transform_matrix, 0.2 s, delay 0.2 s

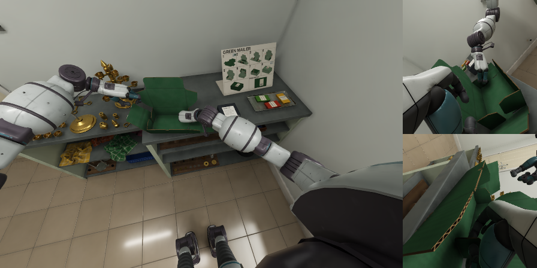R 729 -74 33, 69 -16 -71, 27 96 6, 0, tips 20 47 132, 29 65 135, 9 55 79. L 769 207 175, 22 -29 -93, 20 95 -25, 19, tips 24 -31 133, 26 -86 135, 8 -54 93. Base. Camera 144 -18 693, 54 -13 -83, -24 -97 0
right matrix: -0.671 0.274 0.689 0.729 0.232 0.960 -0.155 -0.074 -0.704 0.055 -0.708 0.033; gripper: 0.000; thumb: 0.020 0.047 0.132; index: 0.029 0.065 0.135; middle: 0.009 0.055 0.079
left matrix: -0.955 0.197 0.224 0.769 0.127 0.947 -0.294 0.207 -0.270 -0.252 -0.929 0.175; gripper: 0.019; thumb: 0.024 -0.031 0.133; index: 0.026 -0.086 0.135; middle: 0.008 -0.054 0.093
base: 0.000 0.000 0.000

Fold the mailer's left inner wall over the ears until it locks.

right matrix: -0.678 0.269 0.684 0.728 0.223 0.962 -0.158 -0.073 -0.700 0.046 -0.712 0.023; thumb: 0.026 0.063 0.124; index: 0.031 0.048 0.124
left matrix: -0.970 0.180 0.161 0.786 0.090 0.887 -0.453 0.283 -0.224 -0.425 -0.877 0.153
